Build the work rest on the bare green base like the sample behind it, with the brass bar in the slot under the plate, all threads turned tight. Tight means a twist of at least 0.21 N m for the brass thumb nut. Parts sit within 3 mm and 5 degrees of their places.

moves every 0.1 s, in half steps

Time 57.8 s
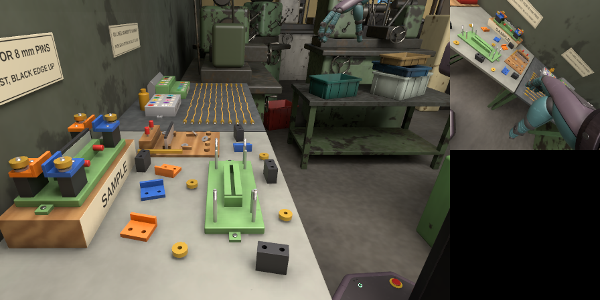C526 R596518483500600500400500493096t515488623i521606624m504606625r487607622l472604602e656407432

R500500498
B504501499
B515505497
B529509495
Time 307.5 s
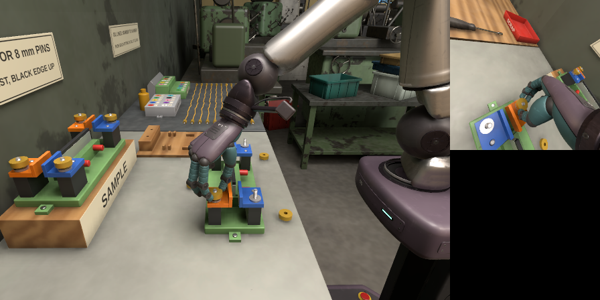C526 R498579360501600501416502446021t513528624i523565625m506564624r490541557l479541552e587472388

R502498498499566504500
R502498498500560502500
R502498498500556502500
R502498498500556502500e518500438
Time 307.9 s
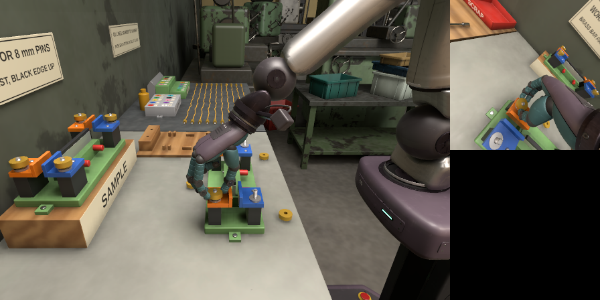C526 R499579360501600500402501478021t513529623i523565625m506564624r490542556l478542551e591470378

R502498498500556502500t505510498m500496499r500501499
R502498498500558500500e514504437
R500498498500558500500
R500498498502560500500
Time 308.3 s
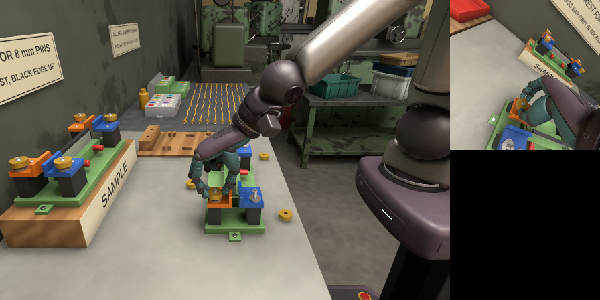C526 R499579360501600499400501510021t512529623i523565625m506565625r490543556l478542551e594471369

R500498498502568500500
R500498498502590500500
R500498498502616500500
R498498498504638503500
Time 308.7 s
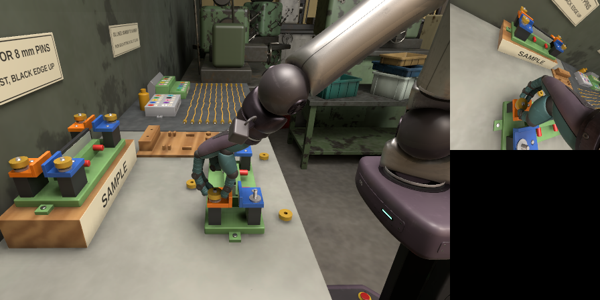C526 R499579360501600499416502553021t514528624i523565625m506564625r490543556l478542551e593474355

R498498498504650503500
R500498498504656501500
R500498498502658500500
R500500498500660500500
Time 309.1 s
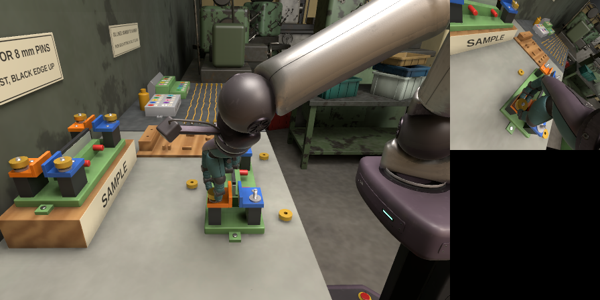C526 R498579360499600500484500599022t513528624i523565625m506564625r490543556l478542551e584485336

R500500498500660498500
R500500500498660498500
R498500500498650498500
R500498500498608498500
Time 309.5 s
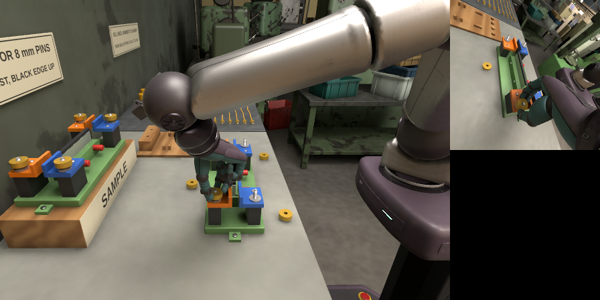C526 R498579360499600501566501575021t513528624i523565625m506564625r490543556l478542551e566499331

R500498500498562498500t506511497
hold
hold
hold
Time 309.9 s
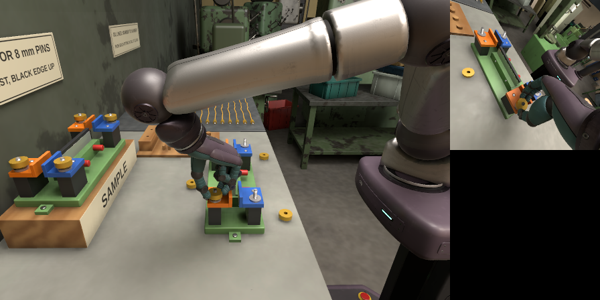C526 R498579360500600501584500555021t513529624i523565625m506565625r490543556l478542551e561502332

hold
Rt505509498m500497499
R502496502500494500500t502504499i500497499m500499499
R502492502500458500500t500499500i500501500m500501500
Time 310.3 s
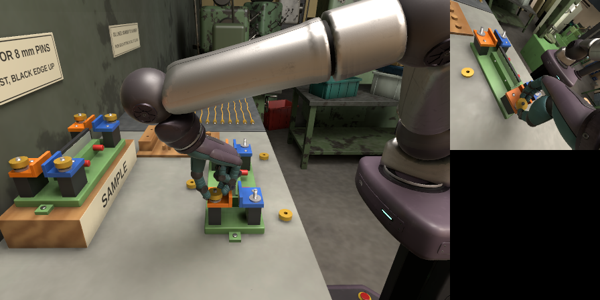C526 R498579360500600500583500555022t514528624i523566625m506564624r490543556l478542551e560502332

R502490502500418502500t500497500i500503500m500503500
R502490502500386502500t500496500i500503500m500504500
R502494500500370500500m500502500
R502498500500364498500i500501500r500500501
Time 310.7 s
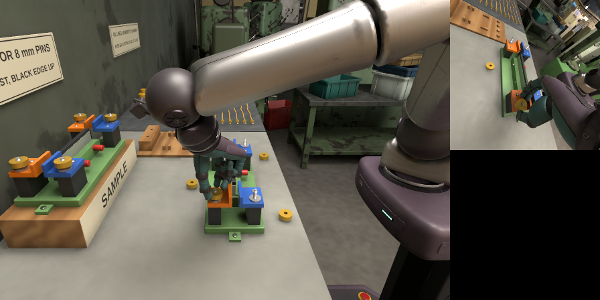C526 R498578360499600500545501589029t514525624i524569625m506568625r490543556l478542551e571495331

R502500500502362498500m500501500r500499502l500499501
R504502501502360500500t501499500m500501500r500498506l501498505
R504506501502360500500r500499504l500498504
R506512499500360500500i500501500r500499507l501498504
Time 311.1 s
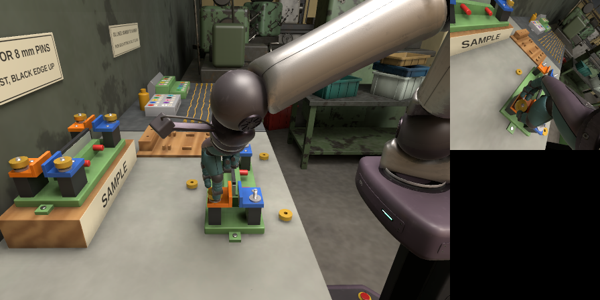C526 R498578360500600500470500595030t514524624i523570625m506569625r490541560l479540554e586483339

R506514499500368500500m500501500l500499505
R506512499500404502500r500499504
Rr500500502
R504502499500478502500
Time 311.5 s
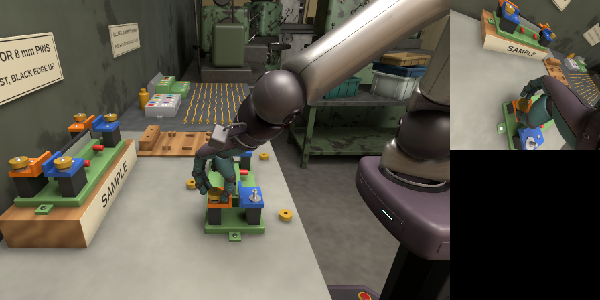C526 R498580360500600500422500563032t515524624i524570625m506570625r490540565l478539559e593476350

hold
R502500502500498500500t500499501
hold
hold
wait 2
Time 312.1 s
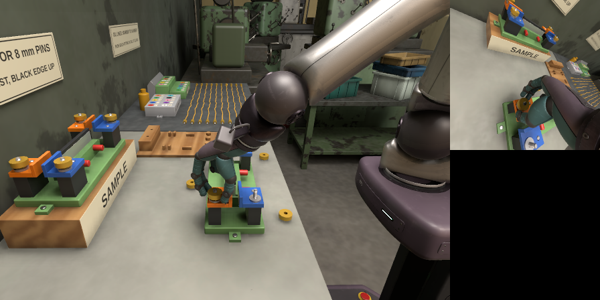C526 R498580360500600500420500560032t516523625i524571625m506570625r490540566l478539559e593475351

hold
Rt499499500
R501498504
hold
hold
Rt498500500
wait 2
Rt499506500i500496500m500496501
hold
Rt500506499i500496500m500496500
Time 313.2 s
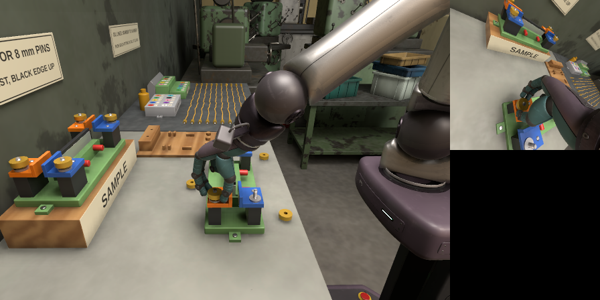C526 R498580360500600500420500561027t515526625i524568625m506568626r490540566l478539559e593475351

Rt500500499i500495500m500494500
hold
Rt500501500i501500500m500499500
Rt501515496i499496498m500495497r500500499l501500499
Rt503528491i498490496m499490494r500500497l501501497
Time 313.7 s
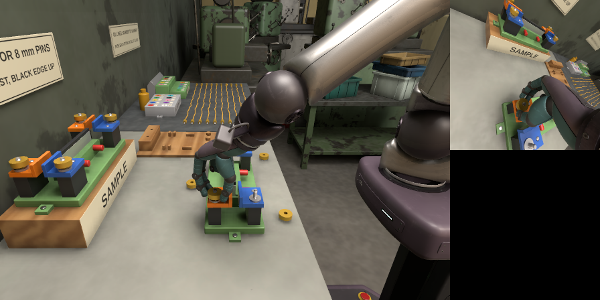C526 R498580360500600500420500560024t515526624i524565625m506565626r490540565l479539559e593475351

Rt504536485i497484494m499484492
Rt504534486r500500497
Rr500500497l500500498
Rl500500498
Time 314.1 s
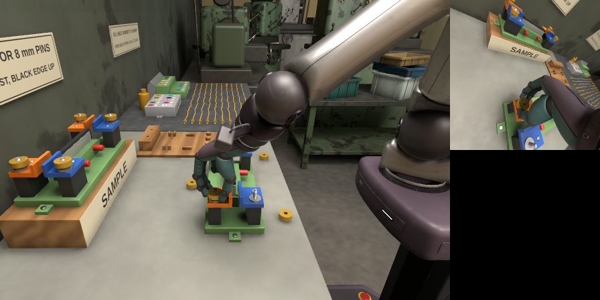C526 R498580360500600500420500560020t515529624i523564625m506565625r490540561l479540556e593475351

Rr500500497l500500498
Rr500500497l500501498
R502498502500524500500
R501498504500564500500r500501497l500501498e479524452
R502498502500598500500
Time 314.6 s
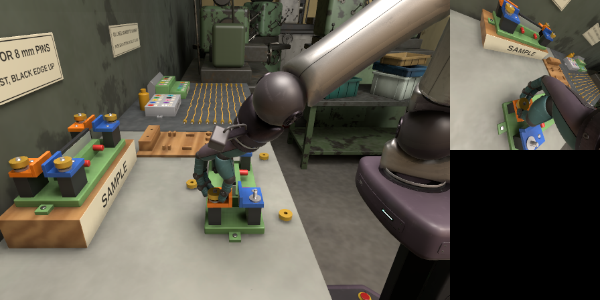C526 R498580360500600500428500569020t515529624i523564625m506565625r490541558l478541553e592477348

R502500502500614500500
R502500502500614500500t503533486r499501499l500501499
R504500503500606500500
R504500503500594500500
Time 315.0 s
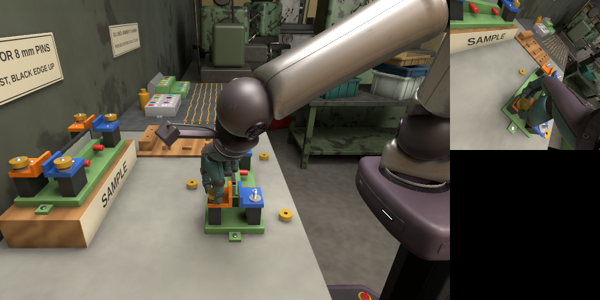C526 R498581360500600500480500598020t511529624i524563624m506565625r490542556l478542551e584485337

R506500503500584500500t508532487m500483493r500501499
R506500503500574498500
R506500501500566498500t511532487
R506500501500550498500
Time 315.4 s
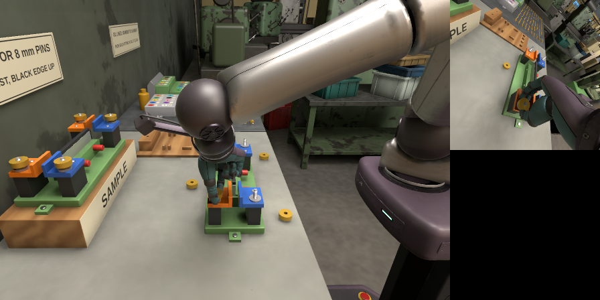C526 R498581360499600500523500597019t508530623i524563624m507565625r490543556l478542551e575492332

Rt513533486m498483492
R504500501500516500500
Rt514532486
R502498502
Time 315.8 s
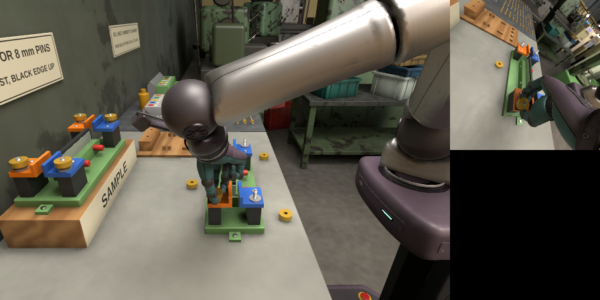C526 R498581360500600501535500594018t509530623i524563624m506564624r490543556l478542551e573494331

R502498502t515532487i497485495
Rt511525491i498488496m500489495
Rt504509498i499496499m500496499
Rt500499500i500501500m500501500
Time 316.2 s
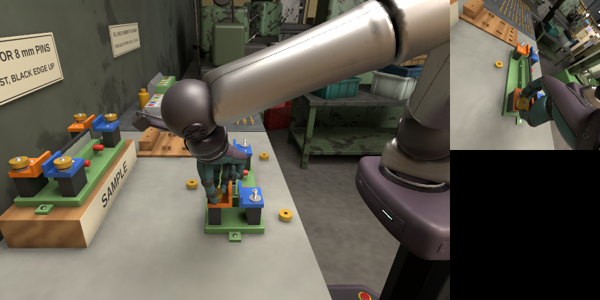C526 R498581360500600501536500593019t510530623i524564625m506564624r490543556l478542551e573494331

Rt500497500i500503500m500503500
Rt500495500i500505500m500505500
Rt503492500i500508500m500508500r500500503l501498503
Rt505493501i500506501m500509501r500499503l500499503
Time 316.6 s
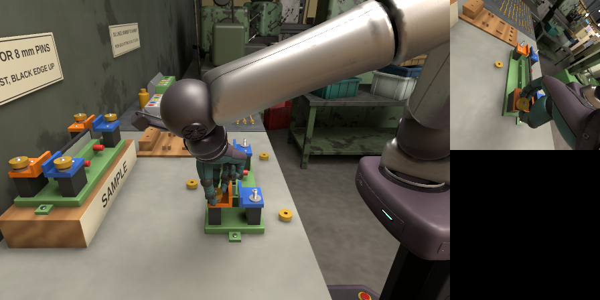C526 R498581360500600501536500593029t510525623i524570625m506568624r490542556l478542552e573494331

Rt504496501i500502501m500508501r500498507l501498505
Rt503500501m500507501r500499504l500499503
Ri500499500l500500502
R504496503t501501500r500500502l500500502
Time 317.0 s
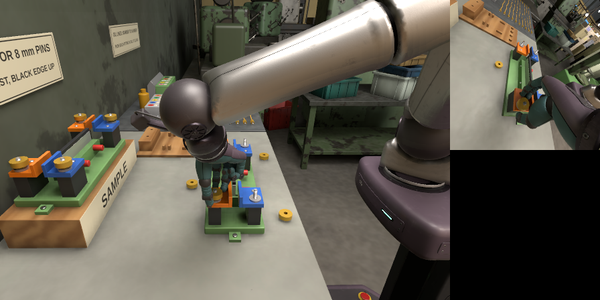C526 R498580360500600501536499593037t514521625i524572626m506574625r490541562l478540556e572494331

R504480503498496500500r500500502
R503464505498490500500m500502501r500500502
R498456512498466500500r500500502l501500502
R495460519500442500500m500496500r500500502
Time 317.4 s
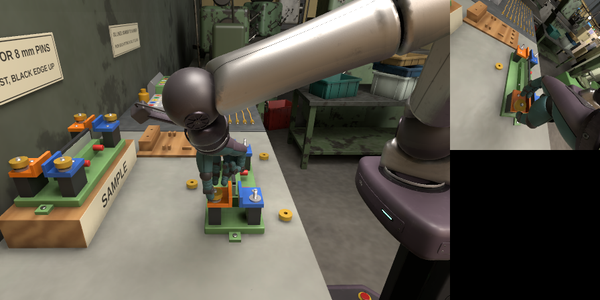C526 R498576360500600500530500595038t514522624i524572626m506577626r490541564l478540558e575492333

R489474531500422500500
R486488538500412500500m500496499r500499501l500499501
R485498540500406500500
R486502536500404502500m500499500
